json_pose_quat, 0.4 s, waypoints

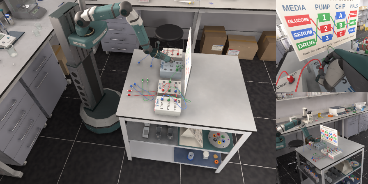R 707 214 103, 40 67 -62, 86 -51 0, 2, tips 18 34 105, 19 57 107, 7 45 63. Base. Camera 1009 -1028 1173, -30 58 -76, 91 41 -5
{"arm": {"position": [0.707, 0.214, 0.103], "rotation": [0.212, -0.783, -0.446, -0.378], "gripper": 0.002, "thumb": [0.018, 0.034, 0.105], "index": [0.019, 0.057, 0.107], "middle": [0.007, 0.045, 0.063]}, "base": [0.000, 0.000, 0.000]}

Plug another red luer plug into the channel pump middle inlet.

{"arm": {"position": [0.708, 0.214, 0.096], "rotation": [0.213, -0.786, -0.446, -0.373], "gripper": 0.000, "thumb": [0.018, 0.038, 0.103], "index": [0.020, 0.050, 0.103]}}
